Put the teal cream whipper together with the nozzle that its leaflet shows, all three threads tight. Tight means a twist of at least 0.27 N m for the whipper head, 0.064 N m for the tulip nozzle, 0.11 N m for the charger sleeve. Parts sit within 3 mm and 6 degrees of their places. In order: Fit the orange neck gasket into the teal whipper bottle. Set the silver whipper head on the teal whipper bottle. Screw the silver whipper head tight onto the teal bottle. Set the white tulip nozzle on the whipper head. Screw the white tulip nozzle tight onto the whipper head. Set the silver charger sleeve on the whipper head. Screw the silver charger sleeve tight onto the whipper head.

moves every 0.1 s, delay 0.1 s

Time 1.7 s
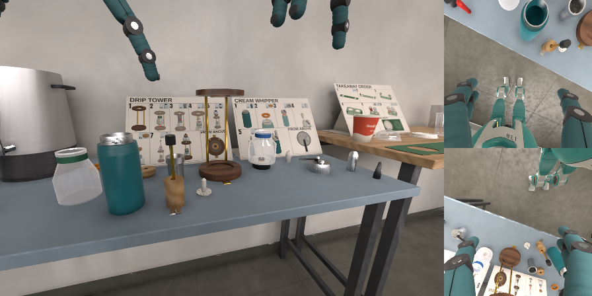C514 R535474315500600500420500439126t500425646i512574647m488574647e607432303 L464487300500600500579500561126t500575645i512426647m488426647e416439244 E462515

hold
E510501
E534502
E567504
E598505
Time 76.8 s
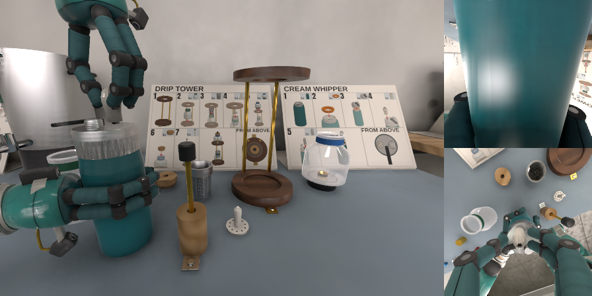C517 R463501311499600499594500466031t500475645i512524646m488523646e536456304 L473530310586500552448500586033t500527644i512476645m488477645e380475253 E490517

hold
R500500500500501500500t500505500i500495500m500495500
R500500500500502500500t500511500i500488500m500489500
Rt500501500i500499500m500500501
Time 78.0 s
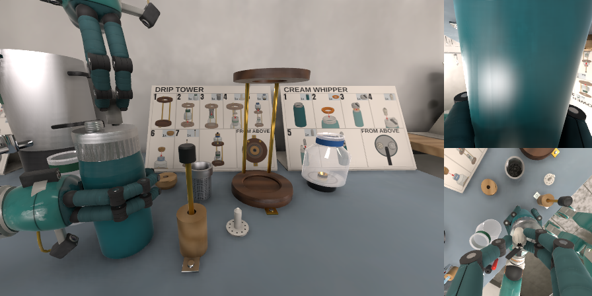C517 R464501311499600500561500421015t500484644i512517646m488514645e537456304 L473530310586499552448500586033t500527644i512476645m488476645e381476253 E490517

R501500499500557500500t500513495i500489496
R501500499500557500500 Li500509498m500511498
R500500499499557500500m500493498e500496499
R500500499499557500500
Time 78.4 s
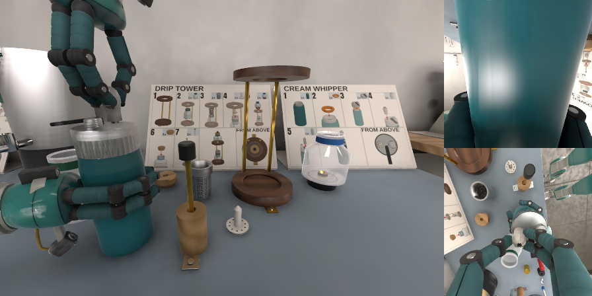C517 R464501311499600500478500402014t500484644i512516646m488514645e537454304 L473530310586500552448499586033t500527644i512477645m488477645e380475253 E490517

R500500498500557500500
R500501498500557500500
R500501499500557500500e501497500
R500501499500556500500
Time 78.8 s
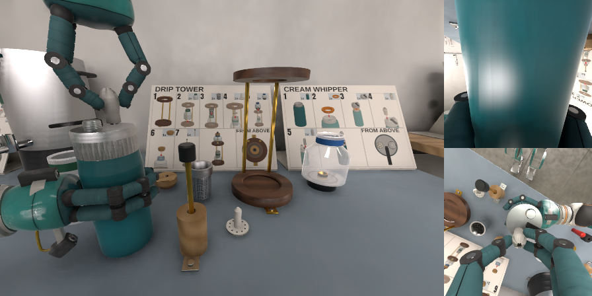C517 R464501311500600500411500454014t500484644i512516646m488514645e537454304 L473530310586499552448499585032t500527644i512477644m488477645e380476253 E490517

R499500498500556500500
R499500498499557500500e500495499
R499501498500557501500
R499501499500557501500
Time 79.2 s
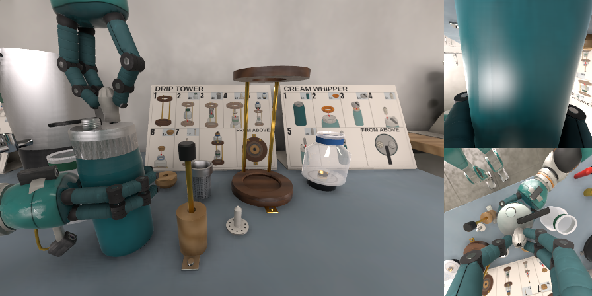C517 R464501311500600500407500538014t500484644i512516646m488514645e537451304 L473530310585499552448499585032t500527644i512477644m488477645e380475253 E490517

R498500499500557500500
R498500499500557500500e499494498
R498500499500557500500
R499500500500557501500
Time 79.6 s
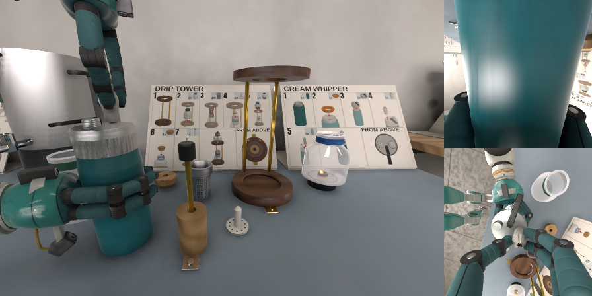C517 R464501311500600500469500595014t500484644i512516646m488514646e537450303 L473530310586499552448500586032t500527644i512477644m488477645e380475253 E490517

R499500500500557501500e500494499
R499500501500557500500
R499500501500557500500
R499500501500557500500
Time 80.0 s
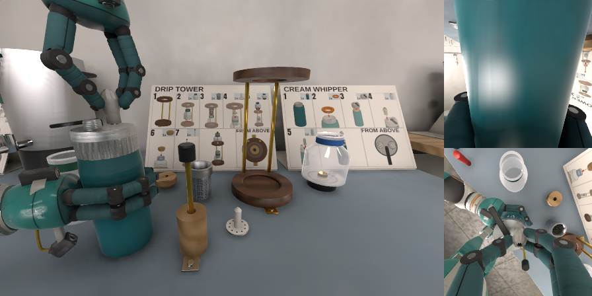C517 R463501311500600499553501585014t500484644i512517646m488514646e537448303 L473530310586499552448500586032t500527644i512477644m488477645e380476253 E490517

R500500501500553500500e500492498
R500500501501533500500
R500500500
Rt500510496i500490497m500494498
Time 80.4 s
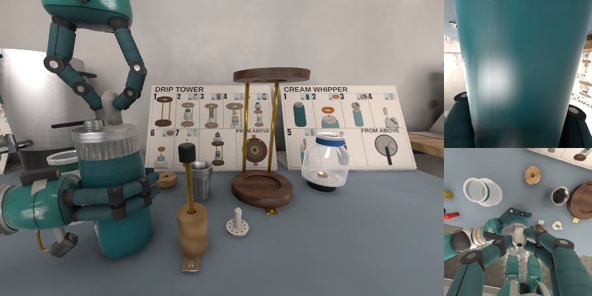C517 R463502311500600500596500530014t500484644i512517646m488514646e537446302 L473530310586500551449500586032t500527644i512477644m488477645e381476253 E490517

Rt500508497i500492497m500496498
Rt500506498i500494498m500497499
Rt500502499i500498499m500499499 Li500507500m500510499
R500500500500499500500t500499500i500501500m500501500
Rt500498500i500502500m500502500
R500500500500495500500t500497500i500503500m500503500
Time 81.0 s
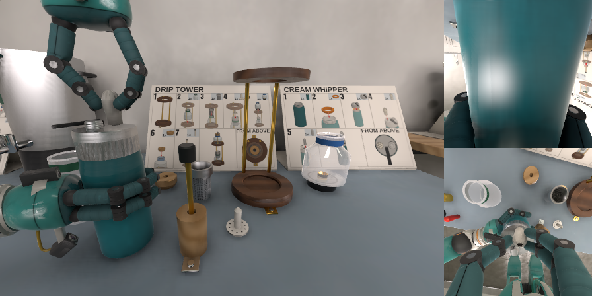C517 R463502311500600500596500529017t500483645i512518647m488516646e537446302 L473530310586500551449500586033t500527644i512477645m488477645e381476253 E490517

R500500500499475500500t500496500i500504500m500504500
R500500500499455500500t500495501i500504500m500506501
R500500500500446500500t500495501
R500500499500444500500
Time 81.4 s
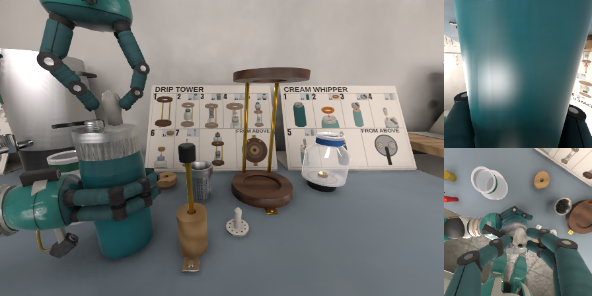C517 R463501311500600499579501561025t500479645i512522647m488520646e537447302 L473530310586500551449500586033t500527644i512476645m488477645e381476253 E490517

R500501499500444500500e500503501
R500500499500444500500
R501500499500444500500
R501500500500444500500
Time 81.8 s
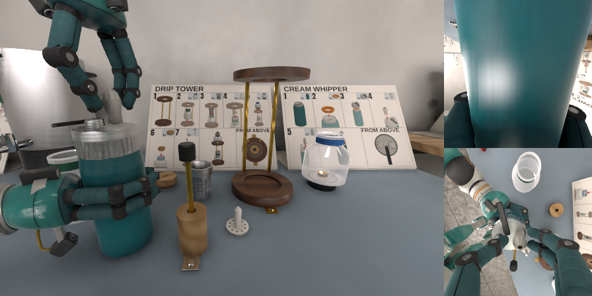C517 R463501311500600500506500600030t500476645i512523647m488523647e537449303 L473530310586500552448500586033t500527644i512476645m488477645e380475253 E490517

R500500501500444500500e500502500
R500500500500444500500
R501500500500444500500 Li500509498
R501501500500444500500
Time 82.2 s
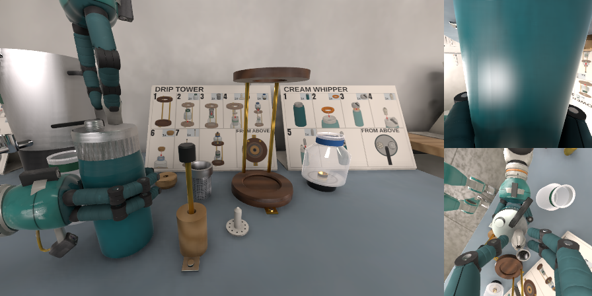C517 R464501311499600500428500569030t500476646i512523647m488523647e537451303 L473530310586500552448500586033t500527644i512476645m488477645e381476253 E490517

R500500501500444500500e500500500
R500500501500444499500
R500499501500445500500
R500501500499445500500
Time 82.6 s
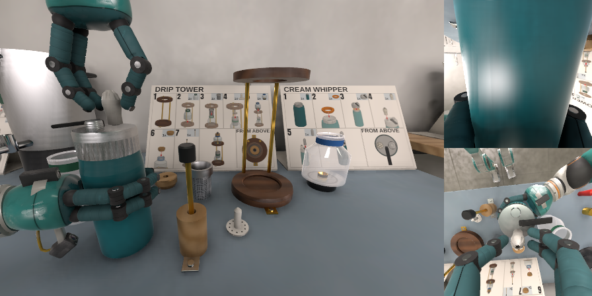C517 R464501311500600500400500491030t500476646i512523647m488523647e537453304 L473530310586500552448500586032t500527644i512477644m488477645e381476253 E490517

R500500501500444500500
R500500501500444500500e499500500
R500500500500444500500
R500500501500444500500
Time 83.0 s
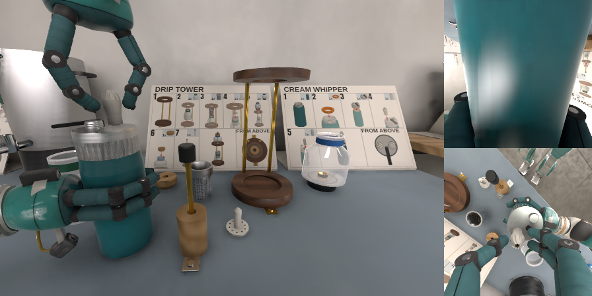C517 R464502311499600499441499419030t500476646i512523647m488523647e537454304 L473530310586500552448500586032t500527644i512477644m488477645e380476253 E490517

R499500500500444500500
R499500500500448500500e499500500
R500500500500468500500
R500500500500489500500
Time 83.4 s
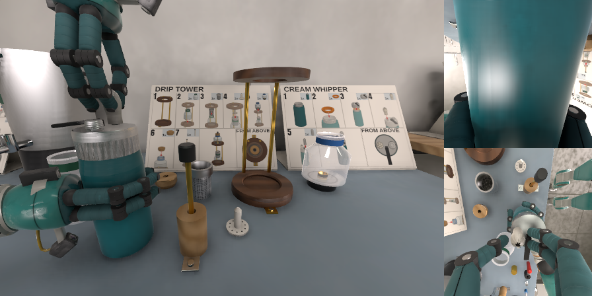C517 R464501311499600499520499402030t500476646i512523647m488523647e537455304 L473530310586500552448500586032t500527644i512477644m488477645e380476253 E490517

hold
Li500507499m500511498
Rt500504500i500496500m500496500
Rt500511500i500489500m500489500
R500500500500501500500t500504499i500497499m500497499
